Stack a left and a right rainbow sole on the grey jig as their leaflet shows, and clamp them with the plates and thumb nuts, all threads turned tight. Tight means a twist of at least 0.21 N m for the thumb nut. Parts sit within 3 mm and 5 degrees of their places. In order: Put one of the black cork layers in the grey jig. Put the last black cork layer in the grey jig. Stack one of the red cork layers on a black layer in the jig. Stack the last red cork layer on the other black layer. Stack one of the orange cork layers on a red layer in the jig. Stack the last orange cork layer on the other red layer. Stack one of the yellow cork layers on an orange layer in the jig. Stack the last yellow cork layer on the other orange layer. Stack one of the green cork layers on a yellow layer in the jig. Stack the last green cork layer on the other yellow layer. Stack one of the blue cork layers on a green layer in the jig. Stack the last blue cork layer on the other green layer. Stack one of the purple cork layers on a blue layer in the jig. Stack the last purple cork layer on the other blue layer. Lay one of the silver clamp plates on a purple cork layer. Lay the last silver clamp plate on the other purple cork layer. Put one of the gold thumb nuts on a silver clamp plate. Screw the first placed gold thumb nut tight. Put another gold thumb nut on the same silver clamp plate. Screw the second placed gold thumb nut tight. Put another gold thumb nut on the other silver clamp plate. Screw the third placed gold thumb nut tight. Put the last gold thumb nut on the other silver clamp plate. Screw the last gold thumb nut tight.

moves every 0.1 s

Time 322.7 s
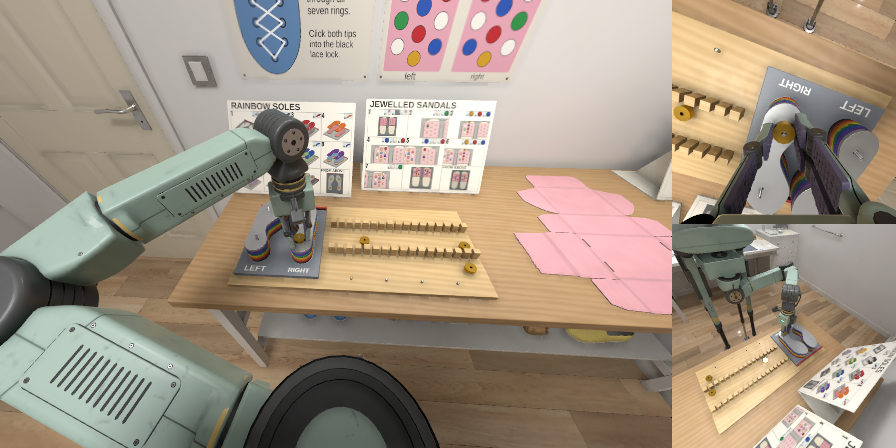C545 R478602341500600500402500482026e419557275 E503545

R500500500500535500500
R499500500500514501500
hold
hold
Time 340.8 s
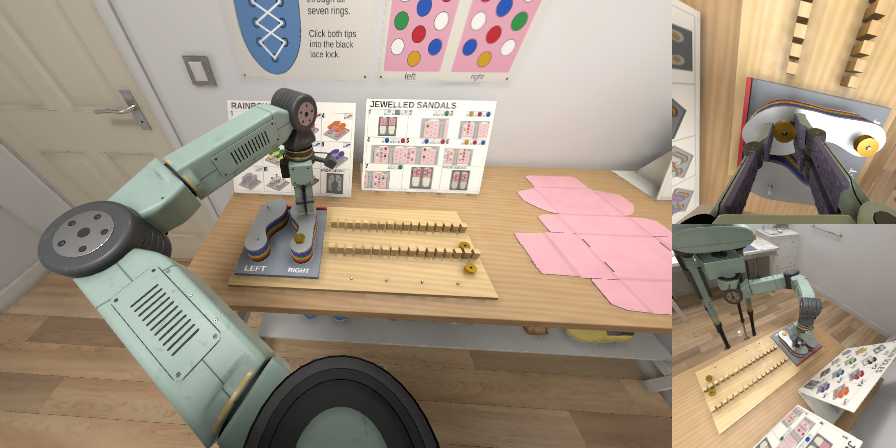C545 R480601369500600500505500400025e429558296 E503545

R501501499500556500500e501494499
R501501499500557500500
R501500499499557500500e500500500
R501500499499558500500e501495499
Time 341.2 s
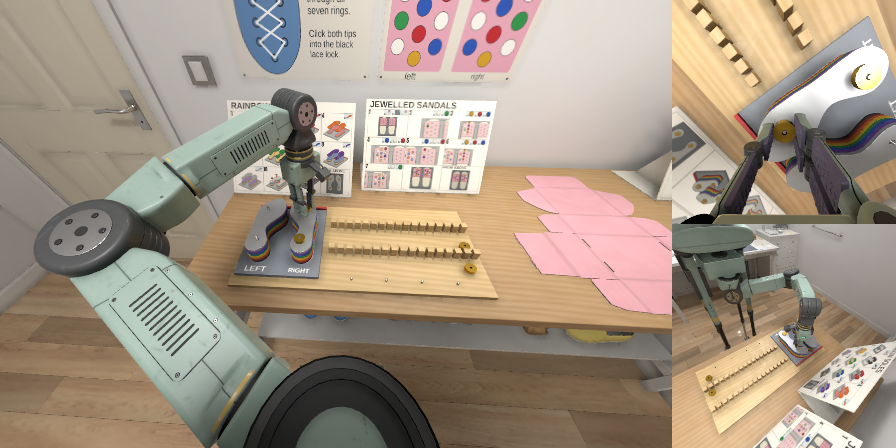C545 R480601369500600500429500429025e429557296 E503545

R501500499499556500500
R501500499499556500500e500505502
R501500499500557500500e500497499
R501500499500557500500
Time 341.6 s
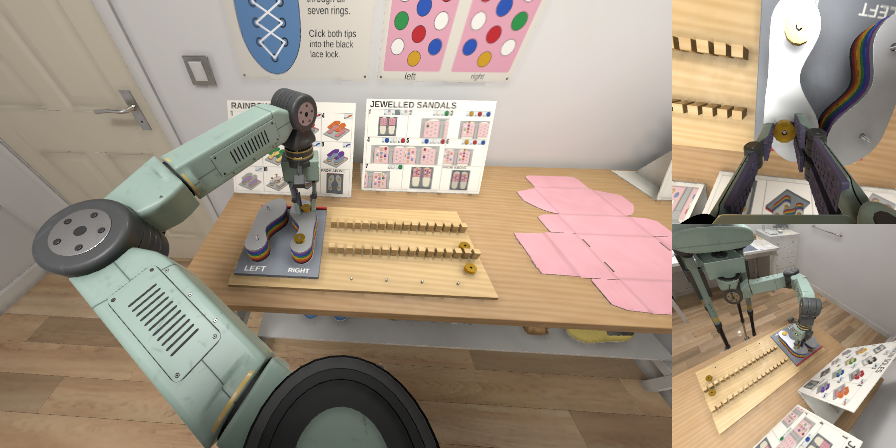C545 R480601369500600501400500504025e429557296 E503545

R500500499500553500500
R500500499499534500500
hold
R500500500500502500500
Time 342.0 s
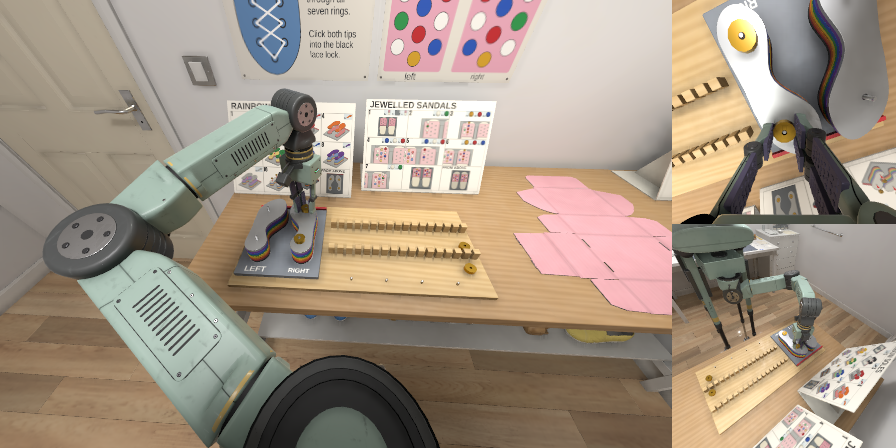C545 R480602369500600500410500543025e429560297 E503545

hold
hold
R500500500500498500510
R500500500500492500509
R500500500500473500500
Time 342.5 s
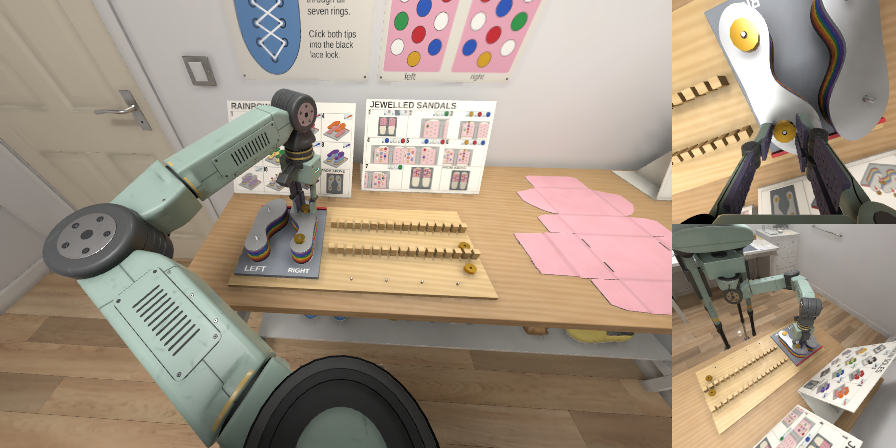C545 R480602369500600500408500539033e429559297 E503545

R500500500500455500500
R500500500500445500500e502484495
R500500500500443500500
R499500500500444500500
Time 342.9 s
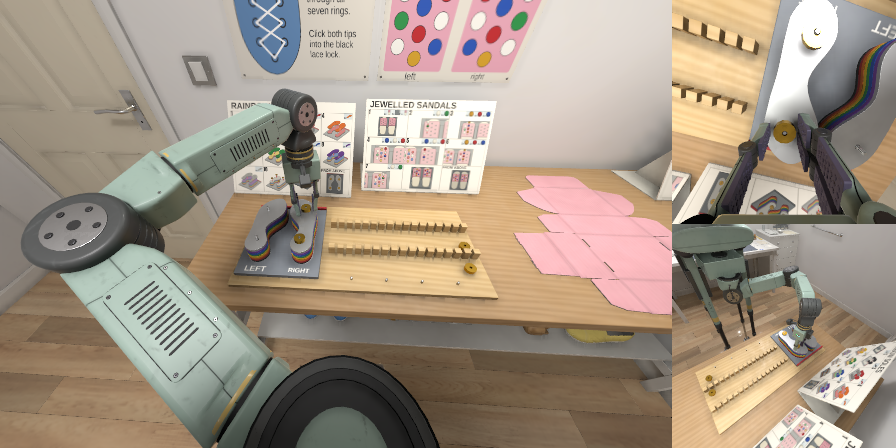C545 R480601369500600500405500468034e429554295 E503545

R500500500500442500500
R500500500500443500500
R500500500500444500500
R500499500500443500500e500498499
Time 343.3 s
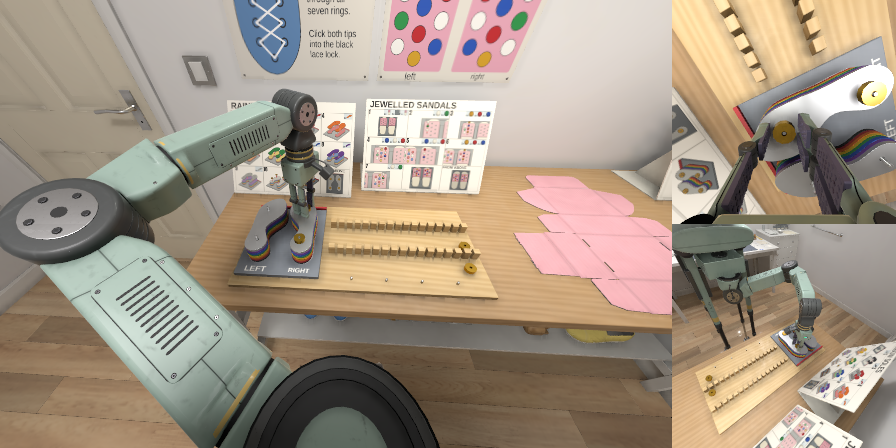C545 R480602369500600500462500408034e431547293 E503545

R500500500500444500500
R500500500500444500500e499501499
R500500500500443500500e499501499
R500500500501444500500e500499499
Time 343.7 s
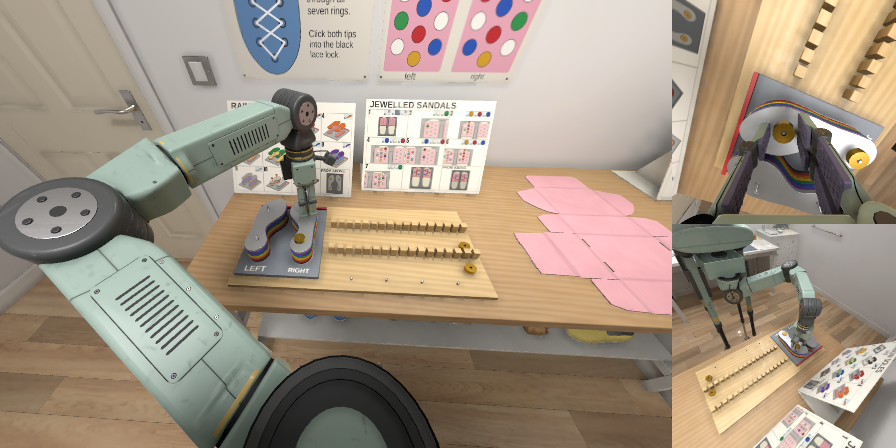C545 R480601369500600500543500410034e431548293 E503545

R500500500500443500500e499502500
R500500500500444500500
R500500500500443500500e500500500
R500500500500442500500e500501500
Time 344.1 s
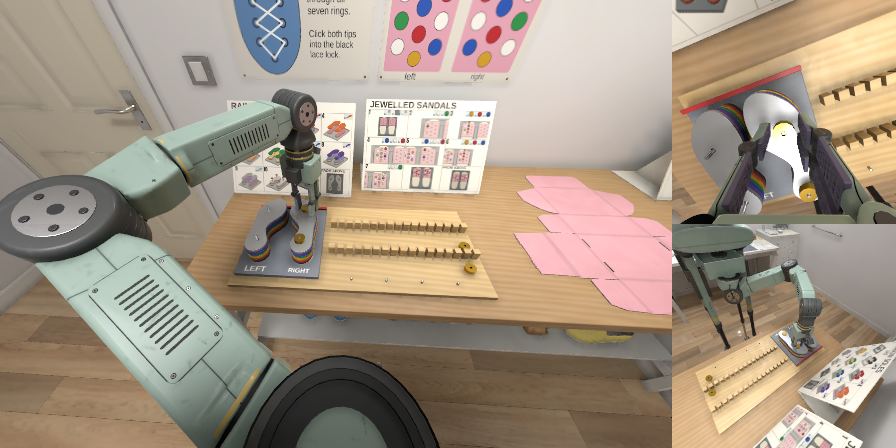C545 R480601369500600500596500471034e431547293 E503545

R500500500500443500500e500499499
R500500500500444500500e499501500
R500500500500443500500
R500500500500442500500e499504501
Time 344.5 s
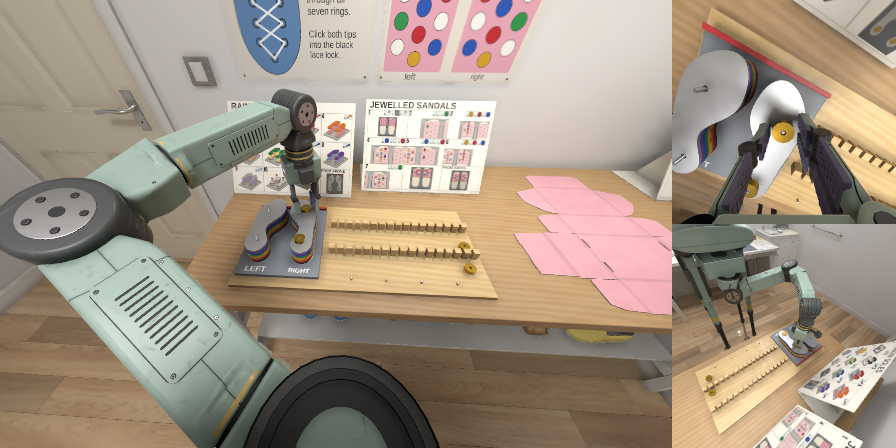C545 R480602369500600500586500551034e431547293 E503545

R500500500500442500500
R500500500500442500500e501498499
R500500500500444500500e500502501
R500500500500444500500
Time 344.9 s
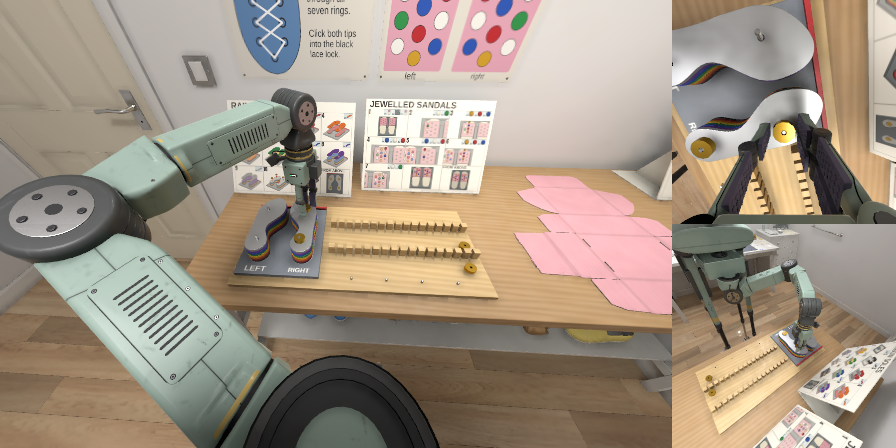C545 R480601369500600500519500598034e431547293 E503545

R500500500500443500500
R500500500500442500500e503489497
R500500500500447500466e499502501
R499501500500468500500
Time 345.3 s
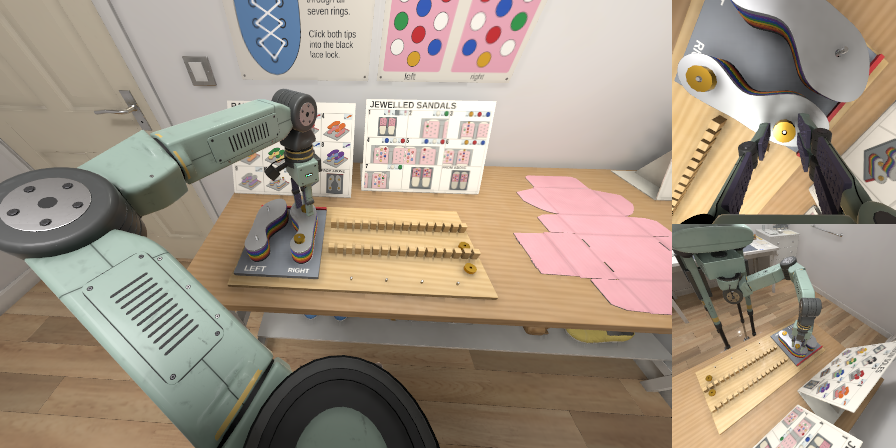C545 R480602369500600500441500581033e432545292 E503545

R500500500500495500500
R500499500500524500500
R500499500500545500500
R500499500500555500500e496517505
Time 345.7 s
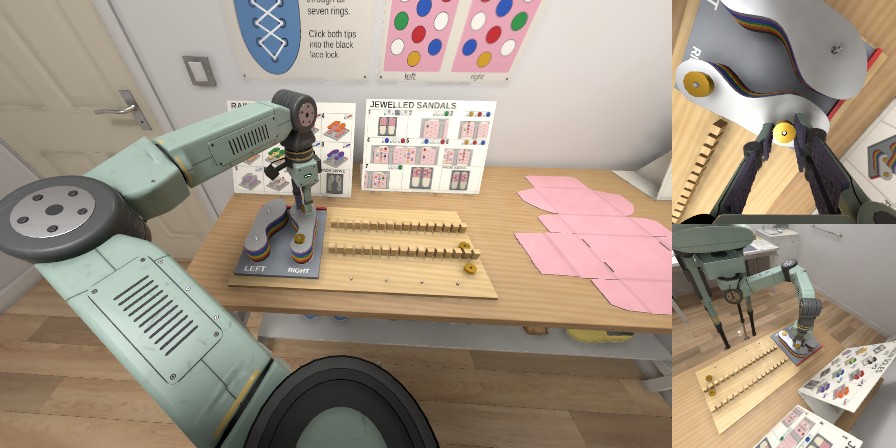C545 R480602368500600500463500593026e431548293 E503545

R500499500500557500500
R500499500500556500500
R500499500500557500500
R500499501500556500500
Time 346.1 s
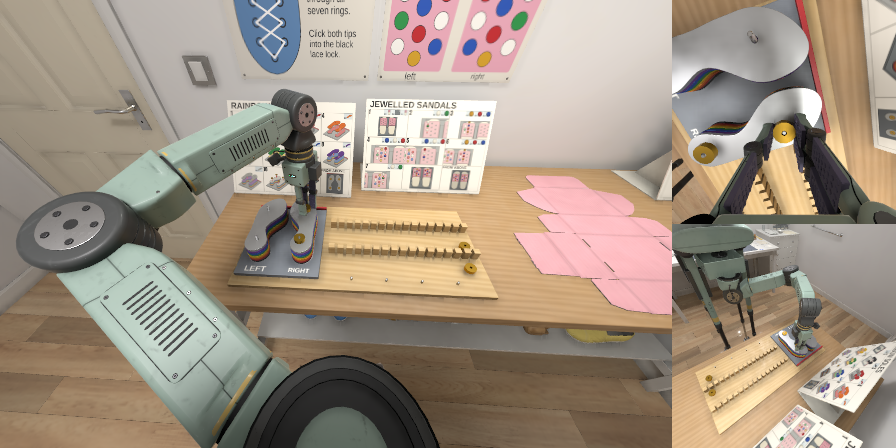C545 R480602368500600500545500589025e429554295 E503545

R500499501500556500500
R500499501500556500500e500506503
R500499501500556500500e501499501
R501499500500557500500
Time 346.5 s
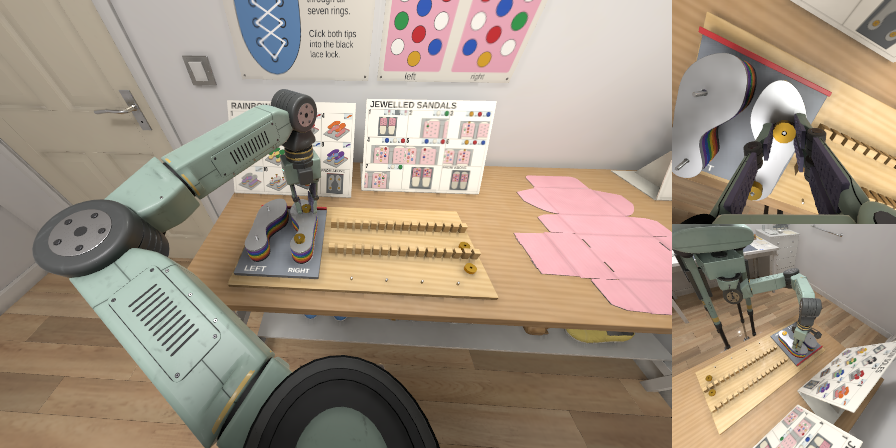C545 R480602368500600500593500537025e429557296 E503545

R501499500500557500500e501499501
R501499500500558500500e501495499
R501499500500557500500
R501499500500558500500e500504502
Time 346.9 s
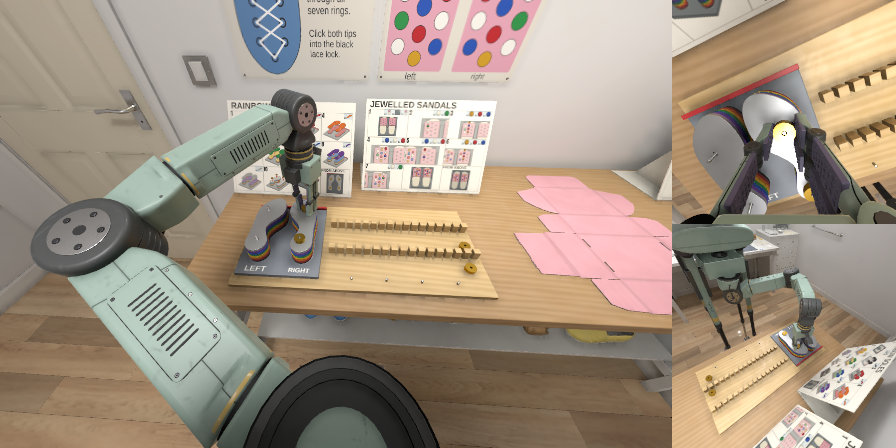C545 R480602368500600500585500447025e429557296 E503545

R501499500500557500500e501497500
R501499500500557500500
R501499500500558500500e500502501
R501499500500558500500e501494499
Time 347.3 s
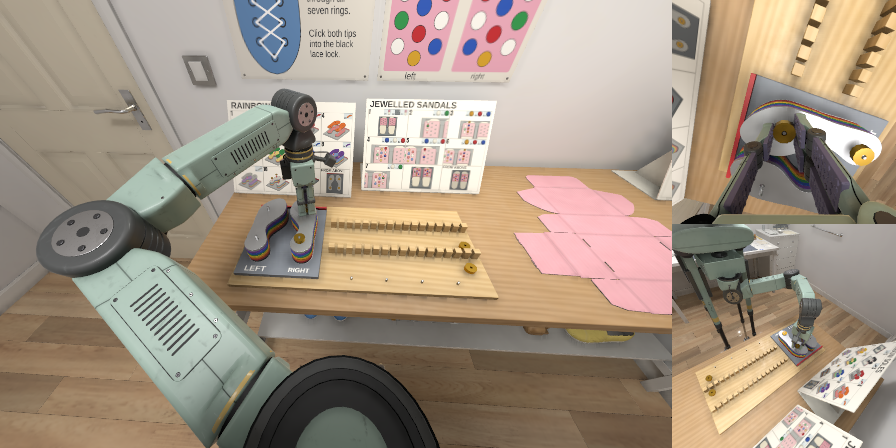C545 R480602368500600500516500401025e429558296 E503545

R501499500500557500500
R501499500500556500500
R501499500500557500500e500498499
R500498500500557499500
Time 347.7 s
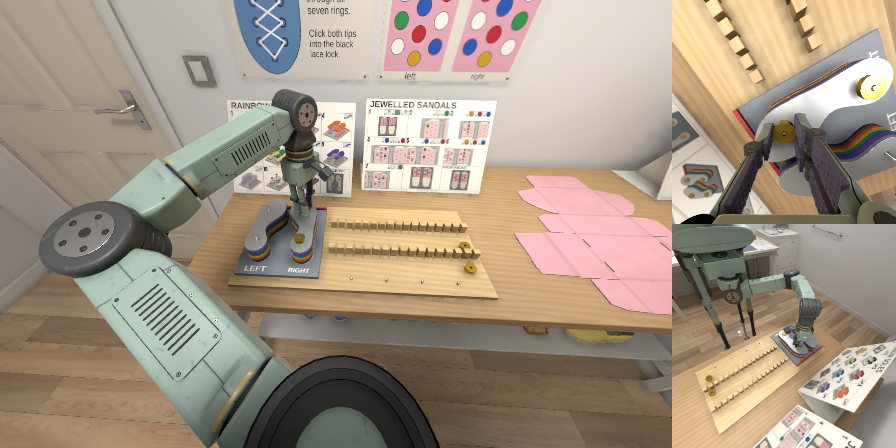C545 R480602368500600500438500422025e429558296 E503545

R500498500500557500500e500502501
R500498500500557500500e501495499
R500498500500556500500e501494499
R500498500500557500500
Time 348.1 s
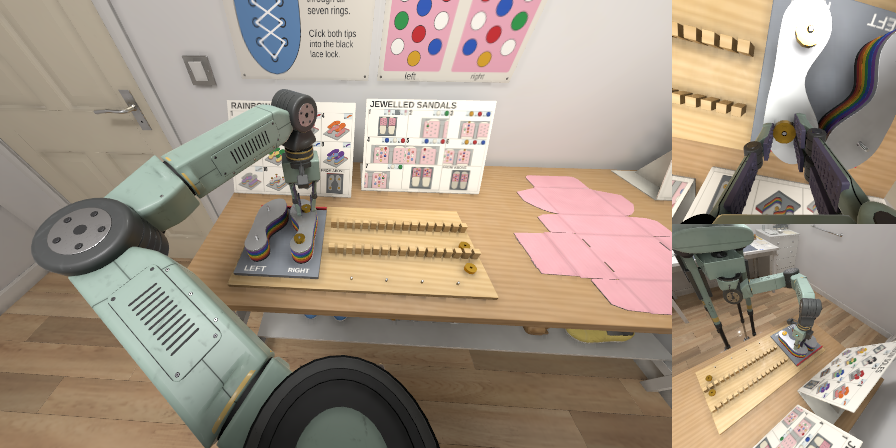C545 R480602368500600500400500494025e429557296 E503545

R500498500500553500500
R500498500500534500500
R500498500500512500500
hold
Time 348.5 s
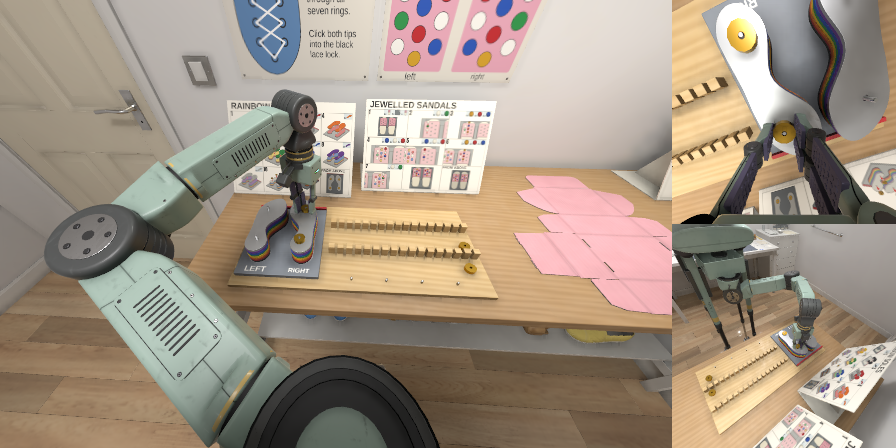C545 R480602368500600500410500543025e429560297 E503545

hold
R500499500500498500510
R500499500500493500509
R500499500500474500500
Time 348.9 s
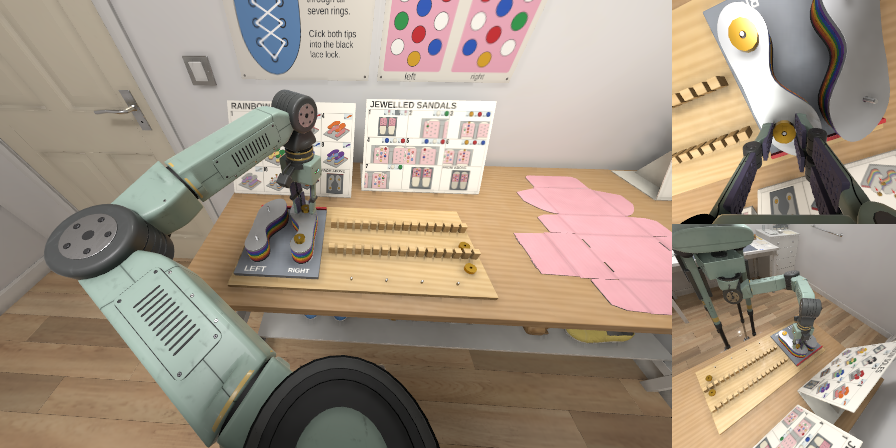C545 R480602368500600500408500539030e429560297 E503545

R500500500500454500500
R500500500500444500500
R500500500500443500500
R500500500500443500500
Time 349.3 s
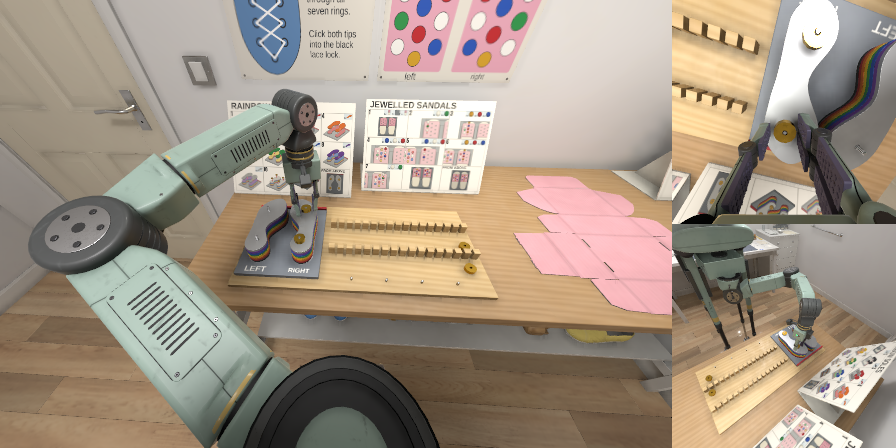C545 R480602369500600500405500467034e429555295 E503545

R500500500500443500500e502484494
R500500500500442500500
R500500500500443500500
R500500500500443500500e501493497
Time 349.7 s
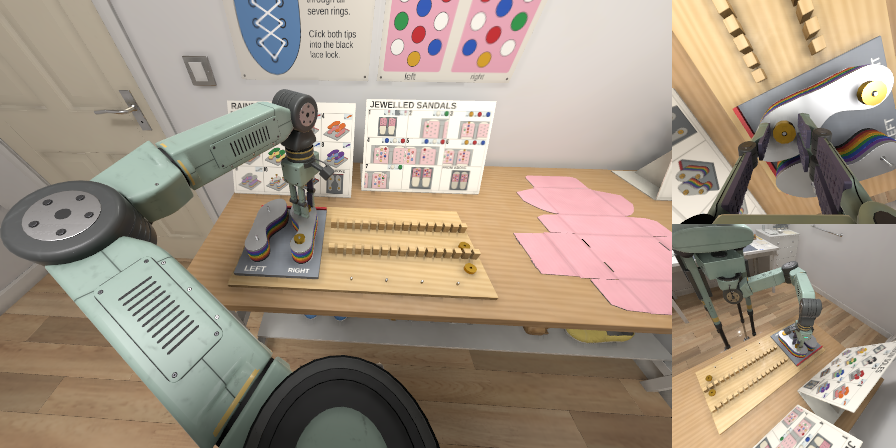C545 R480602369500600500461499408034e431549294 E503545

R500500500501443500500e499499498
R500500500501443500500
R500500500500443500500e500500499
R500500500500443500500
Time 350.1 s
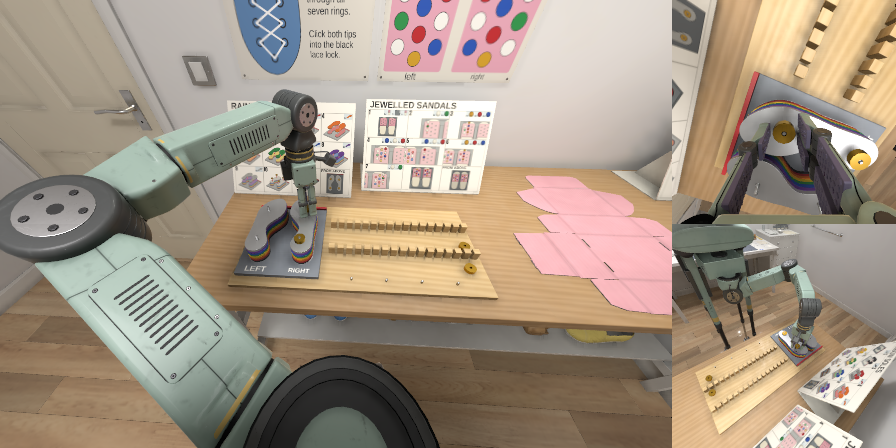C545 R480602369500600500543500410034e431547293 E503545

R500500500500444500500e499503500
R500499500500442500500e498503500
R500500500500443500500e499501500
R500501500500443500500e499502500
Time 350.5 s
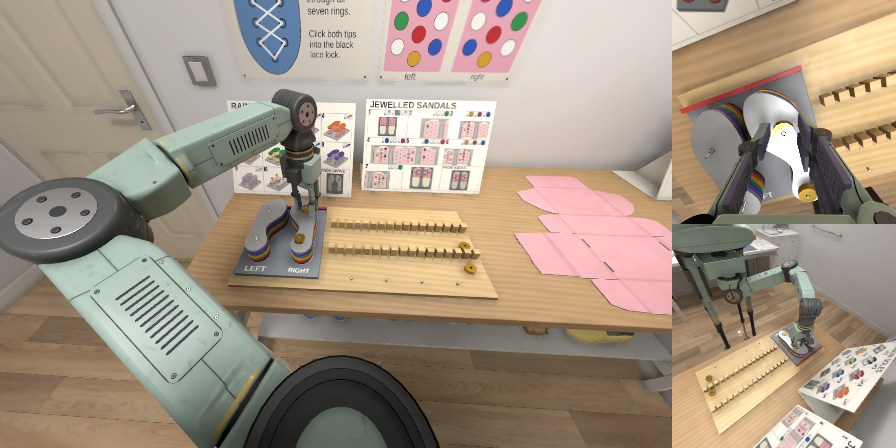C545 R480602369500600500596500472034e431548293 E503545

R500500500500444500500
R500500500500442500500e500500499
R500499500500442500500e499502500
R500500500500443500500e500500500
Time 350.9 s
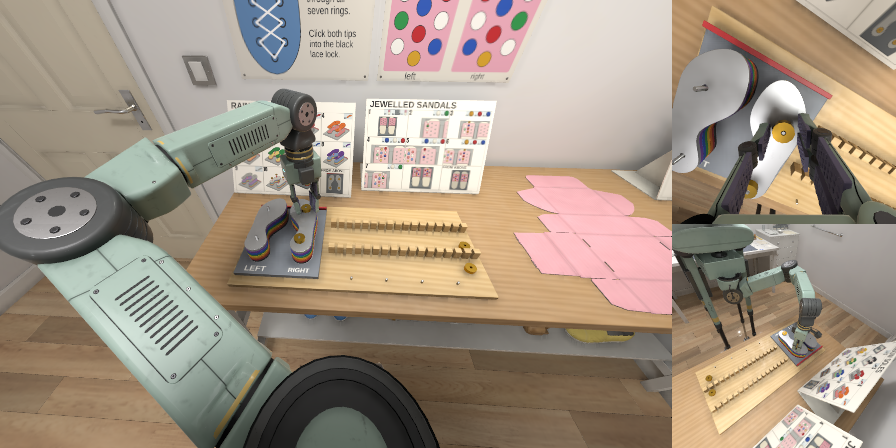C545 R480602369500600500585500552034e431548293 E503545

R500500500500444500500e499501500
R500500500500443500500
R500500500500443500500e500500500
R500500500500443500500e500502501
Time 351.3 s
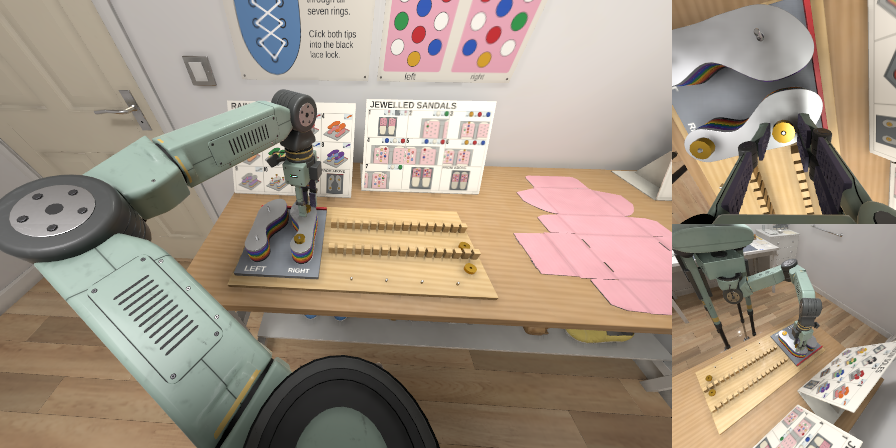C545 R480602369500600500519500598034e431547293 E503545

R500500500500443500500
R500500500500443500500
R500500500500448500466e505486496
R500500500500468500500
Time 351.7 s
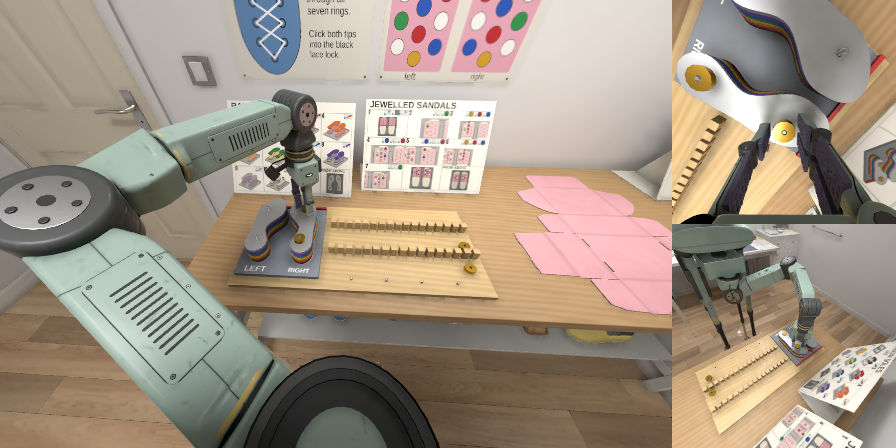C545 R480602369500600500441500581033e432543292 E503545

R500500500500495500500
R500499500500524500500
R500499500500546500500
R500499500500555500500
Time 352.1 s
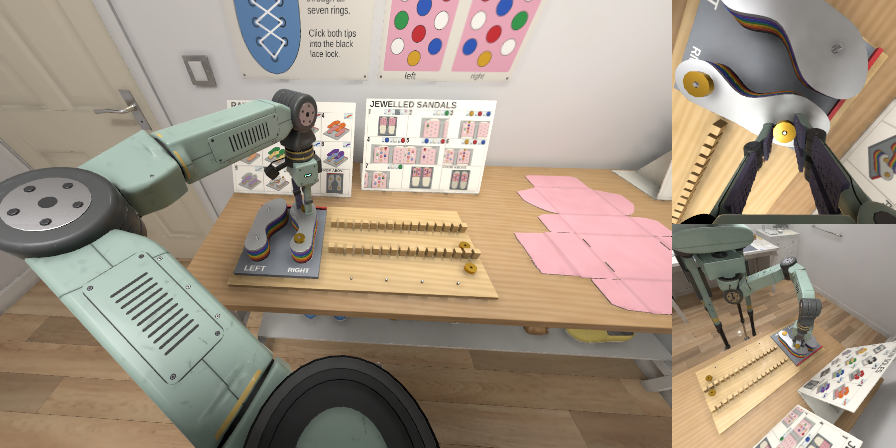C545 R480602368500600500464500593025e432545292 E503545

R500499500500556500500
R500499501500557500500
R500499501500557500500e496518506
R500499501500557500500
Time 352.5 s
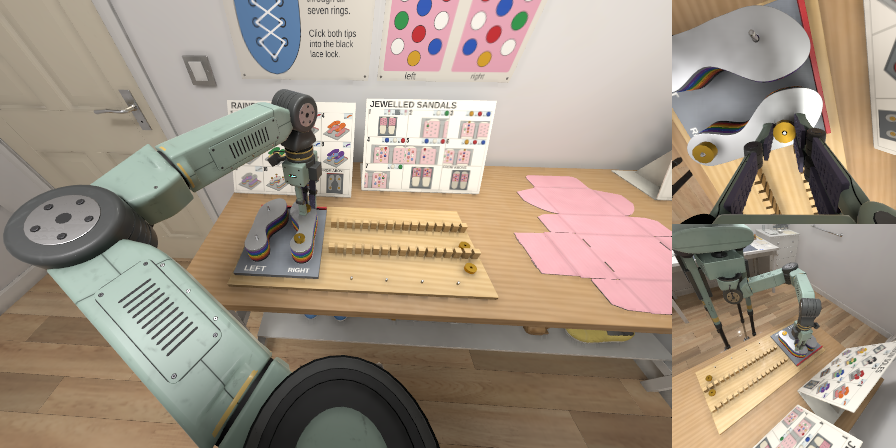C545 R480602368500600500544500590025e430552294 E503545

R500499501500557500500
R500499501500556500500
R500499501500558500500
R501499501500558500500e501500501
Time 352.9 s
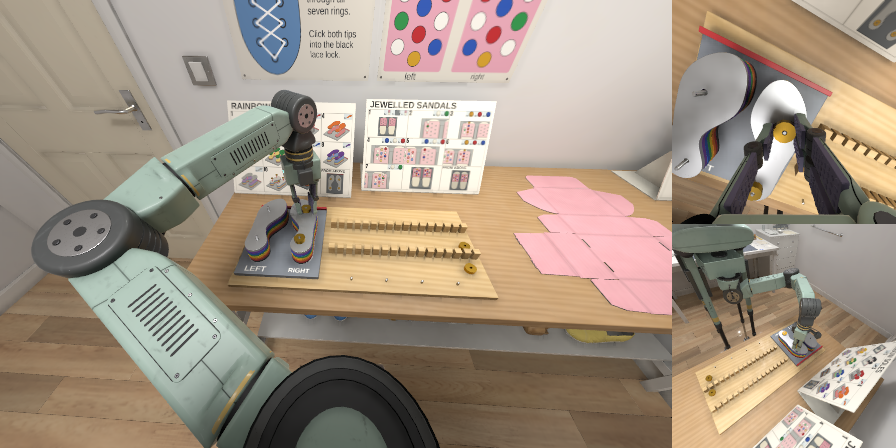C545 R480602368500600500596500527025e429558296 E503545

R501499501500557500500
R501499501500556500500
R501499501500556500500e501496500
R501499500500556500500
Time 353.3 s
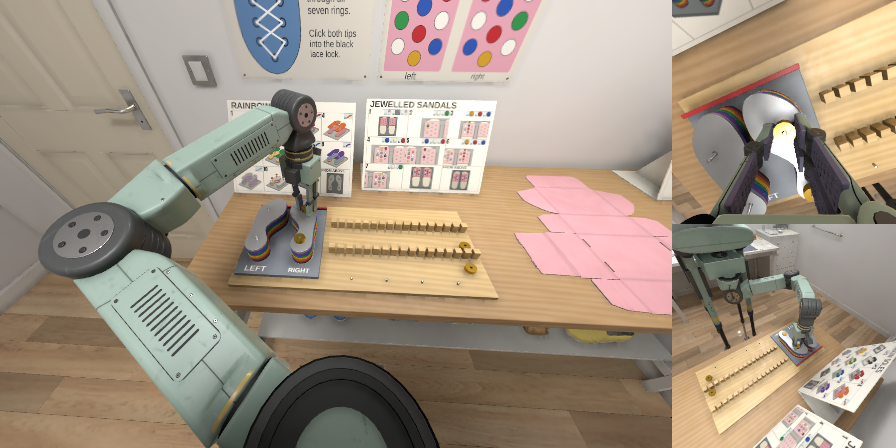C545 R480602368500600500585500447025e429558296 E503545

R501499500500558500500
R501499500500558500500e501498500
R501499500500557500500e501492498
R501499500500557500500
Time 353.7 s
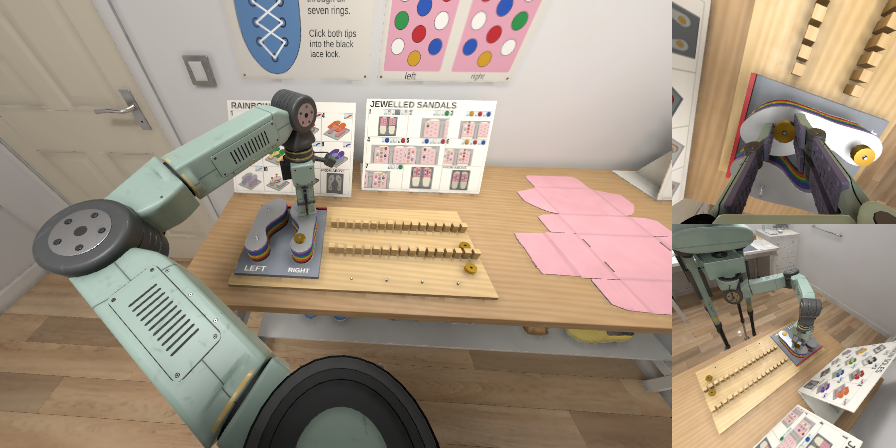C545 R480602369500600500517500401025e429557296 E503545

R501499500500557500500e500499500
R501499499500558500500e501496499
R501499499500558500500
R501499499500557500500e500504502
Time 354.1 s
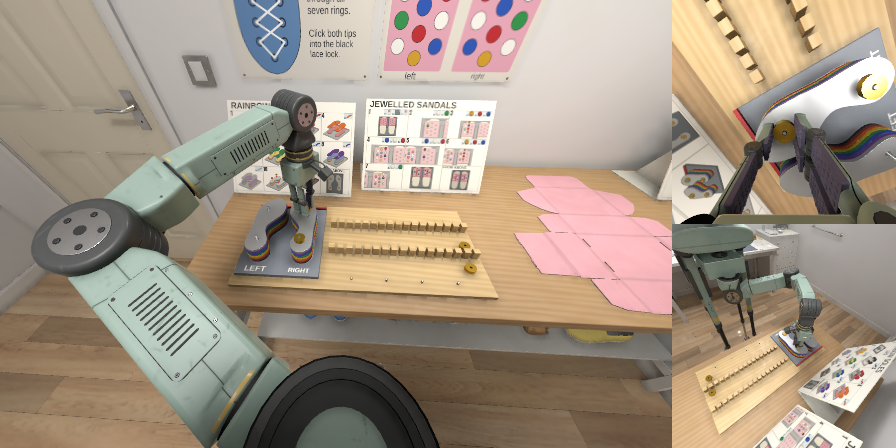C545 R480602369500600500438500422025e429558296 E503545

R501499499500556500500e501496500
R500499499500557500500
R500499499500557500500
R500499499500557500500
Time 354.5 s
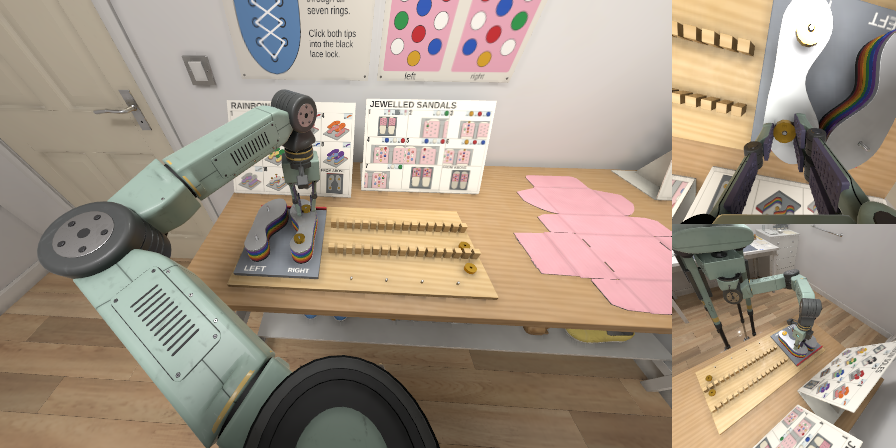C545 R480602369500600500400500494025e429559296 E503545

R500498499500553500500
R500498500500533500500
R500498500500512500500
hold
